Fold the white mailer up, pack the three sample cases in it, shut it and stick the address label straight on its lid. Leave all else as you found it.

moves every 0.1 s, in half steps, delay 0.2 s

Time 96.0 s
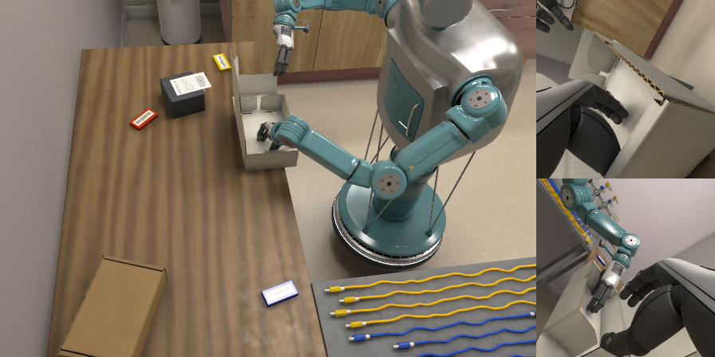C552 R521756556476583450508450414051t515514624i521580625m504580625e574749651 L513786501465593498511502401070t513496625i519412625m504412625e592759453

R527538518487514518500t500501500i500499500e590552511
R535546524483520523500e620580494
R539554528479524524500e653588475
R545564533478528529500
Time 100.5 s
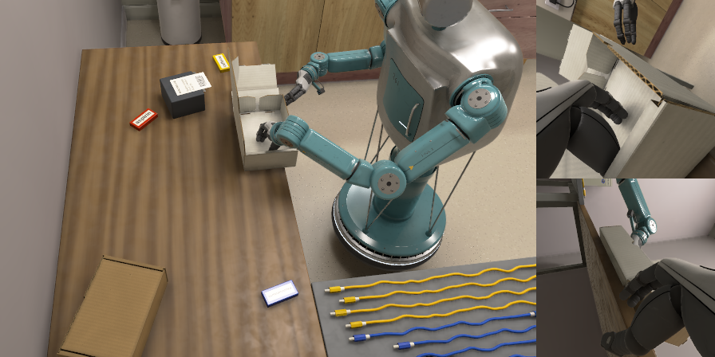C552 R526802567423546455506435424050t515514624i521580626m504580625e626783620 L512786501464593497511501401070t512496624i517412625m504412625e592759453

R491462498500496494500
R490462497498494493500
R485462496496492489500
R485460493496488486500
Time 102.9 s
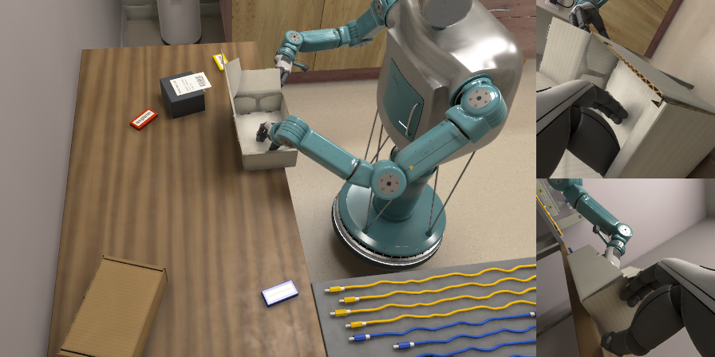C552 R519781557459560431504426433050t515514624i521579624m504579625e598776636 L512786501464593497511502401070t512496624i518412624m504412625e592759453

R495464490466494503500
R494464482473494501500m500505501
R494468474483496499500
R494472466495494496500i500508501
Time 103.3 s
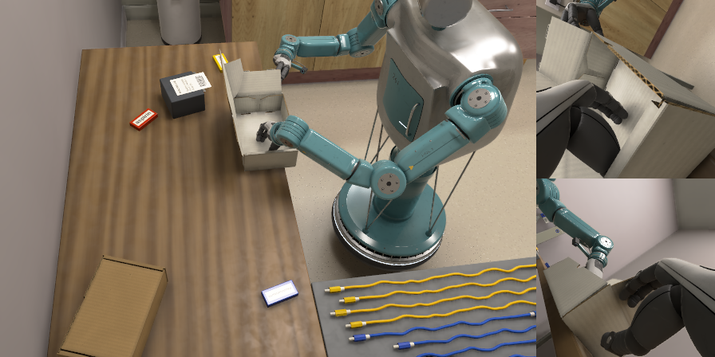C552 R519773556462542418507412452049t515514624i521577625m504580624e598781627 L512786501464593498511502401070t512497624i518412624m504412625e592759453

R493480465510494498500i500511501m500498500
R490488463524492499500i500512501m500497500e450472534
R490496460538488501500i501515501m500497500
R488502461548490502500i501515501m500498500
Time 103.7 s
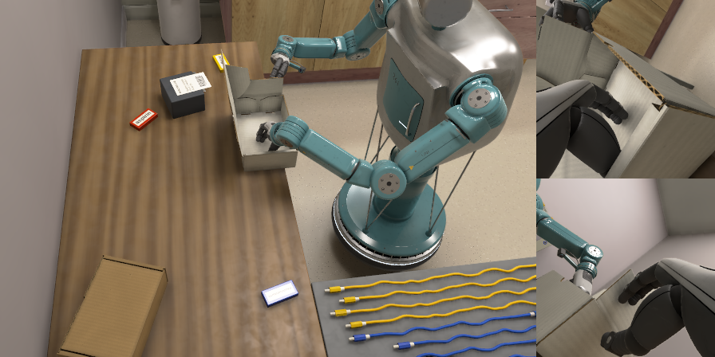C552 R518768550466543416508413452048t515514624i521573624m504582625e591779630 L512786501464593498511502401070t512498624i518415624m504412625e592759453

R487508466551492501500i501514501
R488512471553494503500 Lt504497500
R488514477553496503500i501503501
R489514482553496503500i500499501
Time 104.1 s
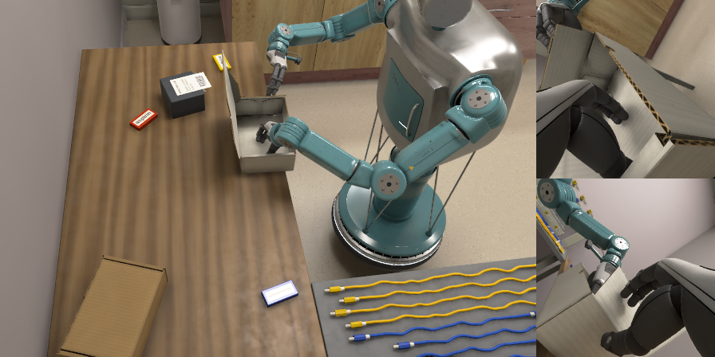C552 R516769543472569434513434426054t515514624i521587625m504580625e574765638 L512786500464593498511502401069t511497624i518415624m504412625e592759453

R486516486551498504500i500496501
R485520487550500506500i500494500
R483526489550500509500i500493500
R481528492546500510500i500493499
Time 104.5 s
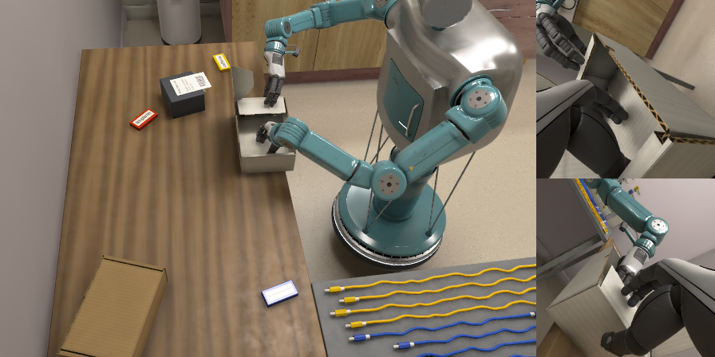C552 R514772541471587460516464408055t515514624i522588626m504580625e563757637 L512786500464593499511503401069t511497624i518415624m504412625e592759453

R479530498536502510500i499493499
R473534504528502510500i499493499
R469534505524500512500i499494500
R465530507518500513500
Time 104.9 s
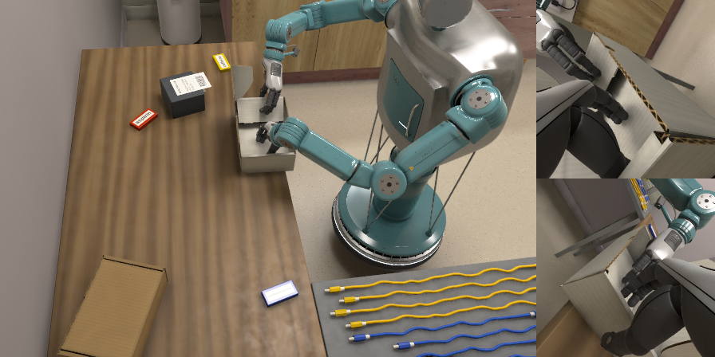C552 R510778541464593493517499401051t515514624i522582625m504580625e552754627 L512786500464593499511503401069t511497624i518415624m504412625e592759453

R462526507514500514500i500495500
R471518507509498511500
R481512507506500505500
Ri499493500
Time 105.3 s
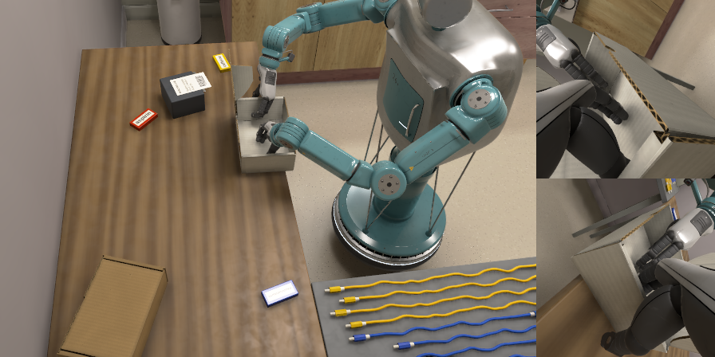C552 R505782542456590503517512402051t515514624i521581625m504580625e551754624 L512786500464593498511503401069t511497624i517414624m504412625e592759453

Ri499492500
hold
Rt502515500i500501500m500501500
Rt502524499m500498500
Rt504533493i500499500m500488501
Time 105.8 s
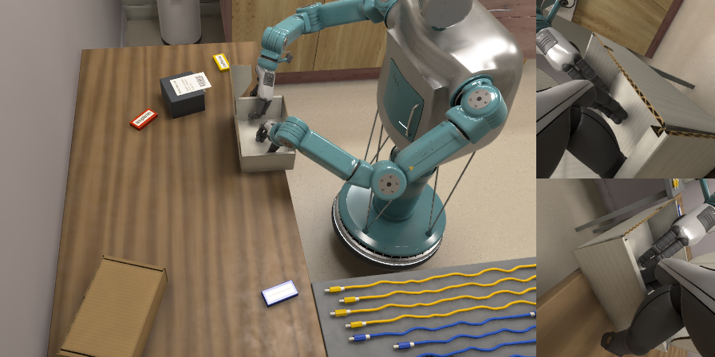C552 R503783543454589505517514402049t516517624i521583625m504580625e550753624 L512786501464593498511502401068t511495624i517413624m504411625e592759453

Rt504533490i500485501m500485499
Rt505530487i500485500
Rt505528485
Rt505531481
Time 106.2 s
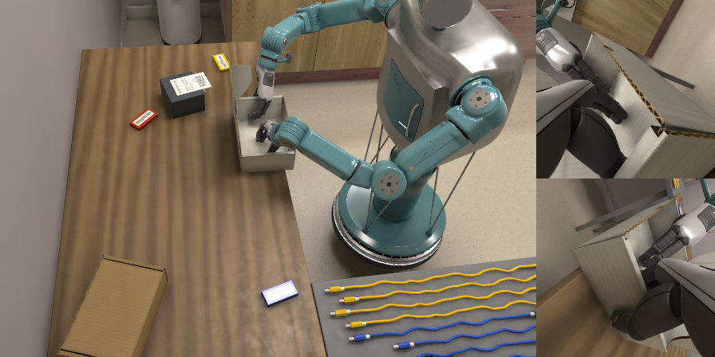C552 R503783543454588505517514402022t519543621i521582626m504578627e550753624 L512786501464593498511502401068t511495624i517413624m504411625e592759453

Rt504530481
hold
R497508495500500500500m500488498
Rm500490498
